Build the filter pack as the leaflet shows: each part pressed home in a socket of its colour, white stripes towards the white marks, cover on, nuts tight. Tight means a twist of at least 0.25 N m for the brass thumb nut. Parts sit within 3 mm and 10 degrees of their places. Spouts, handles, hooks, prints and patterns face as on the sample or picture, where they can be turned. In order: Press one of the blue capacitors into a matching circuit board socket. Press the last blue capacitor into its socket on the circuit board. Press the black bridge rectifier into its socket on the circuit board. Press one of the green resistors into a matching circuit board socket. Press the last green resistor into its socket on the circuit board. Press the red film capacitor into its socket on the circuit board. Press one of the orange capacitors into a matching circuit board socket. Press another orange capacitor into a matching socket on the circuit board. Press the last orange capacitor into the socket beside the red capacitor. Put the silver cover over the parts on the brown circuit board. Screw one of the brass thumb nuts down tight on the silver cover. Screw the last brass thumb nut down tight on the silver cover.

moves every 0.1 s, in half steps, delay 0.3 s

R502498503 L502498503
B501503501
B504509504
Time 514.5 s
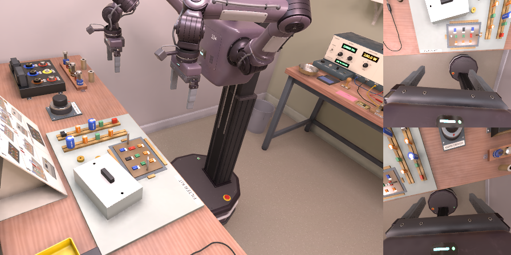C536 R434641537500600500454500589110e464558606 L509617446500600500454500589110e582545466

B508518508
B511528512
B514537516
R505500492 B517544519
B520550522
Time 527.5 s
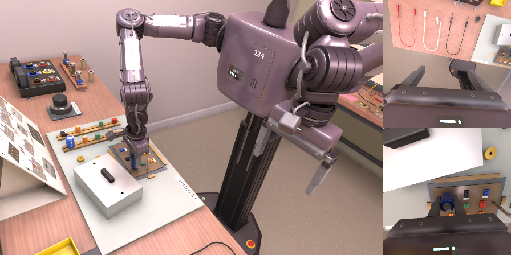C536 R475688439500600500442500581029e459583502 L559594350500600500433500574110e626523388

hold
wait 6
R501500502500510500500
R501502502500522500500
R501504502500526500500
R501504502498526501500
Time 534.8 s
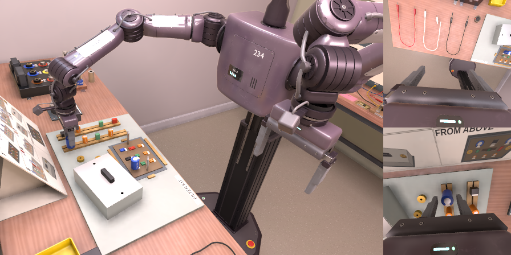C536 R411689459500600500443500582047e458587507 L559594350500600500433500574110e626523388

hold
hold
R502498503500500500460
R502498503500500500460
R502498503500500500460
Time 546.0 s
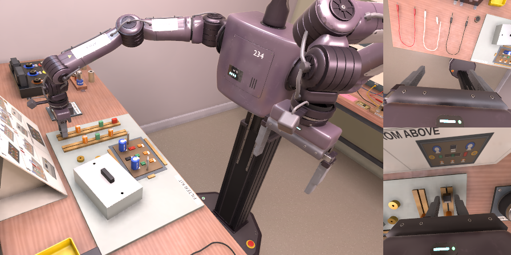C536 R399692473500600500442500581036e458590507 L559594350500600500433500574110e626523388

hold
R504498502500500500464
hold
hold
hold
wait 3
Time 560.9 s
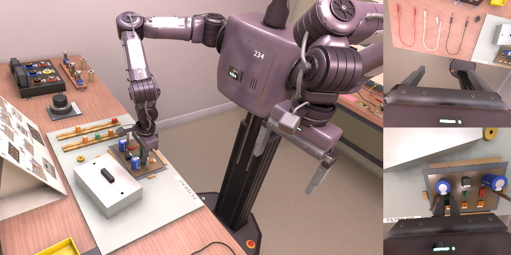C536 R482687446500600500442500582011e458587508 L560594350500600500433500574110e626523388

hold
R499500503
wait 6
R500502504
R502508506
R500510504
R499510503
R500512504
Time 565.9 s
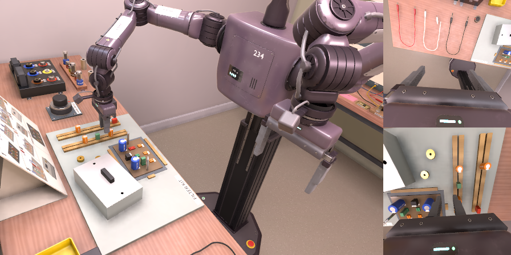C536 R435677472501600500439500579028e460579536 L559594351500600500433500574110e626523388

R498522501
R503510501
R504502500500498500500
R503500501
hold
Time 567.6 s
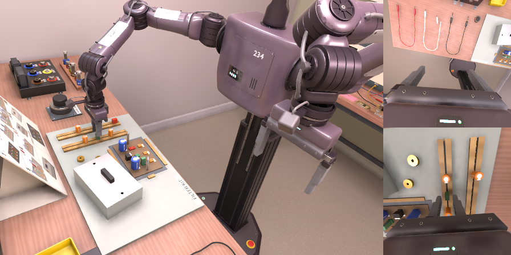C536 R432687474500600500439500580028e460583534 L559594351500600500433500574110e626523388

R503512501
hold
hold
R501498502500500500472
hold
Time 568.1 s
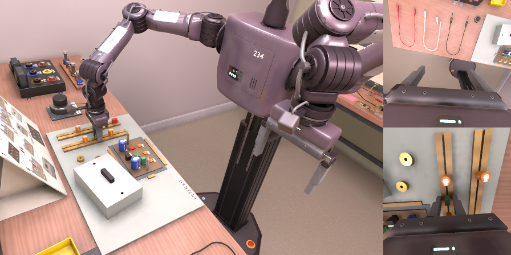C536 R432692474500600500440500580028e459585533 L559594350500600500433500574110e626523388

R503498501
hold
hold
hold
hold
hold
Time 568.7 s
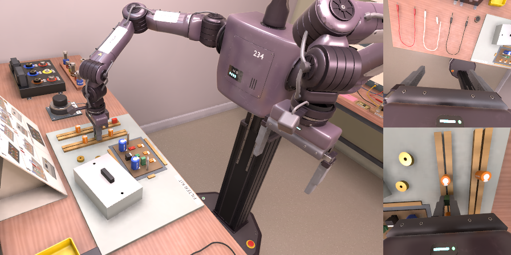C536 R432692474500600500440500580011e459585533 L559594351500600500433500574110e626523388

R501490502
R503478501
R508460497
R518444495e501476509
R540440484500502500500
R562446474
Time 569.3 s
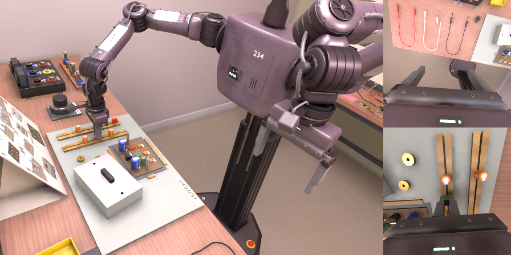C536 R433686474500600500440501580011e460584534 L559594351500600500433500574110e626523388

R577460467
R586474464
R591486460500502500500
R594496461e491496460
R591506463
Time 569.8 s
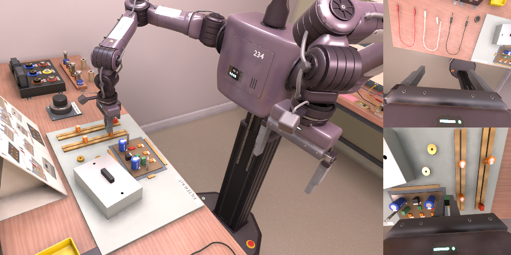C536 R450675467500600500441500581011e460580535 L559594351500600500433500574110e626523388

R583518466
R564536473
R543548482500502500500
R523546492
R509536499
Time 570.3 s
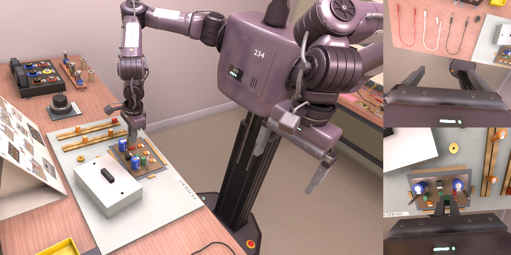C536 R472679457500600500442500581011e458582523 L560594350500600500433500574110e626523388

R503522501
R501510502
hold
R499500503
hold
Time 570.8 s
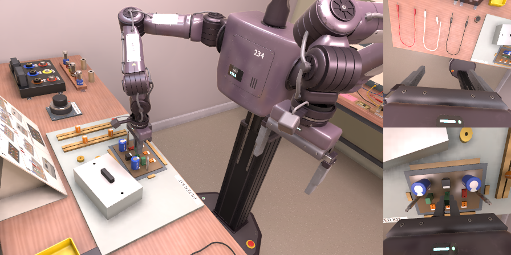C536 R475688456500600500442500582011e458586520 L559594350500600500433500574110e626523388

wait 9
R501504502
R501508502500498500500
R502510503
R502510503
R502512503
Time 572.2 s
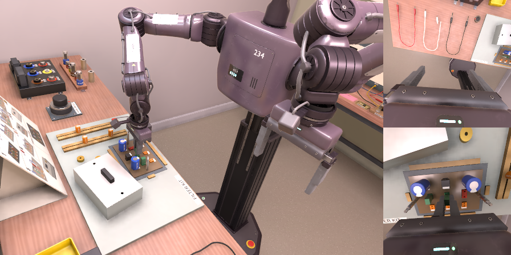C536 R475689456500600500442500582011e458587519 L559594350500600500433500574110e626523388

R500516504e499500491
R500520504e500506493
R500520504e500508496
R500520504
R502522506
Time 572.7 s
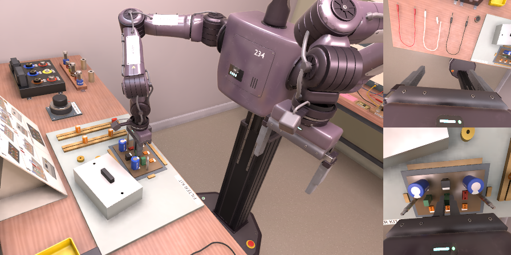C536 R475691456500600500441500581011e458587519 L560594351500600500433500574110e626523388

hold
R502524506
hold
hold
R500514504
R499506503500500500510
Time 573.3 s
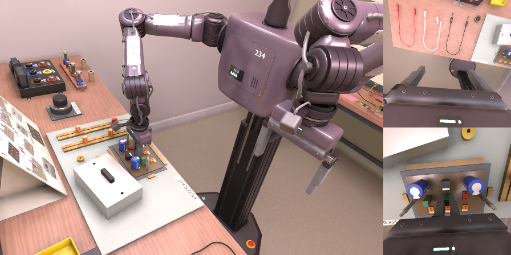C536 R475691456500600500442500581011e458587519 L560594350500600500433500574110e625523388

R501504502
hold
hold
hold
hold
R501498502
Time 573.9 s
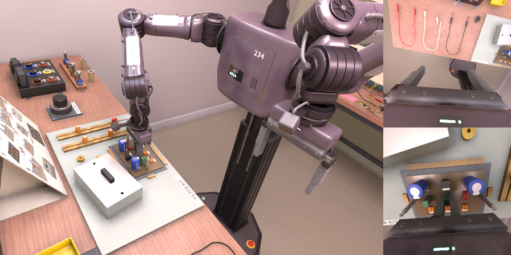C536 R475691456500600500441500581021e458587519 L559594350500600500433500574110e626523388

hold
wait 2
R501490502
R501476502
R499454503
R497436507500500500507
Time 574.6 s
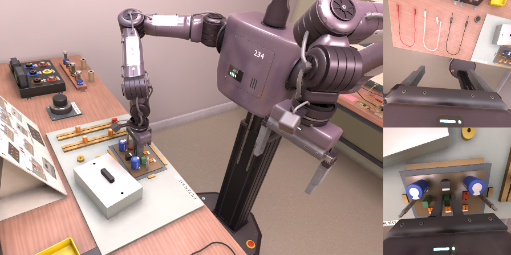C536 R475691456500600500441500581021e458587519 L559594350500600500433500574110e626523388

R488424522
R477422541e507462555
R460442564
R446466580
R441486590
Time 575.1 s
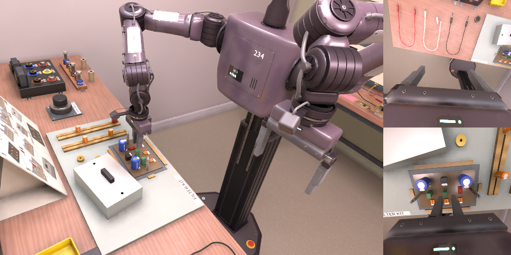C536 R473675459500600500442500581028e458579528 L560594350500600500433500574110e626523388

R438496592
R439504594
R441508590
R447516584
R453526575
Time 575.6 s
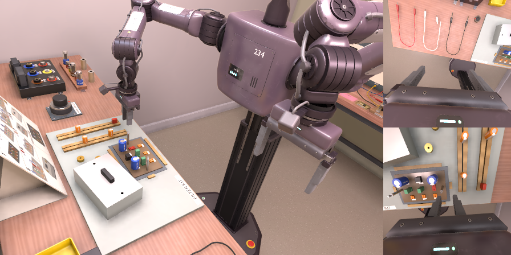C536 R457669482500600500442500581028e467579553 L559594351500600500433500574110e626523388

R462540563
R469548548
R482546528
R493538512
R501524502
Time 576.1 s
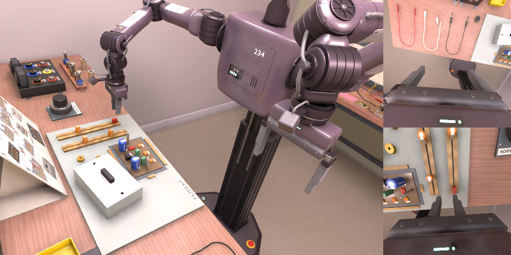C536 R444677502500600500442500581028e474582564 L559594351500600500433500574110e626523387

R503512501500500500500
hold
R503500501
hold
hold
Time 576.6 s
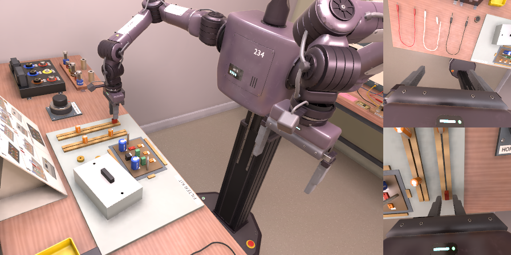C536 R441685505500600500441500581028e473582562 L559594351500600500433500574110e626523387

hold
hold
R503498498
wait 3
R504508500
R506518501
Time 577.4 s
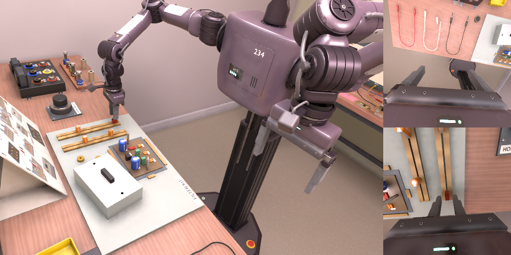C536 R442685504500600500441500581028e473582562 L559594351500600500433500574110e626523387

R504526502
R503528501
R503522501
R503512501
hold
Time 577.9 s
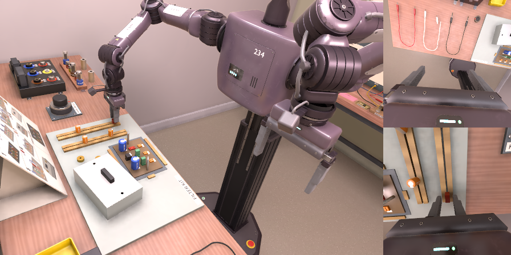C536 R442691504501600500441500581028e472583561 L559594351500600500433500574110e626523387

hold
R502498499500500500472
hold
hold
hold
hold
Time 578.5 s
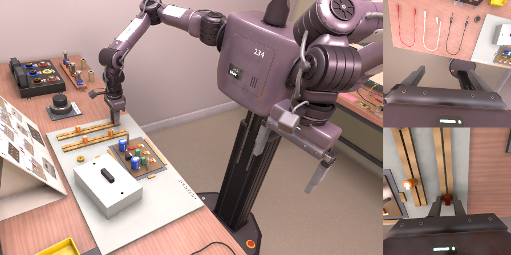C536 R442692504501600500441500581028e472584560 L559594351500600500433500574110e626523387

hold
hold
hold
R503488501
R503476501
R505460497
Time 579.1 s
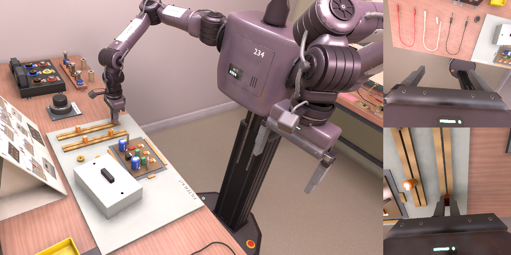C536 R442692504500600500441500581011e472584560 L559594351500600500433500574110e626523387

R510444489
R520432473
R533430455
R543444437
R550460423e467486452 Le494502499
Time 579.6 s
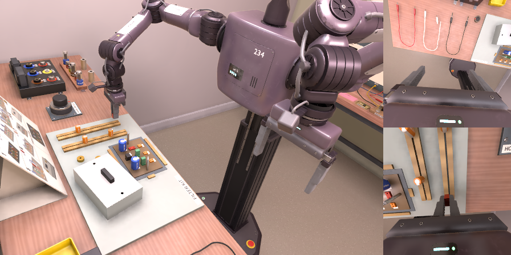C536 R444680501500600500441500581011e473582563 L559594351500600500433500574110e626523387

R557474416e462482437
R557484416e460486431
R557494418e462490422
R555502422
R544522439
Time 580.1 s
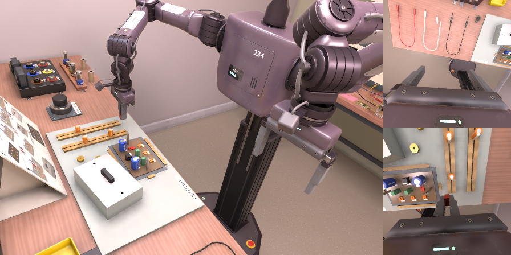C536 R458670481500600501441500581011e465579550 L559594350500600500433500574110e625524388

R531540456
R518554476
R507562493
R501554502498500501500
R501538502
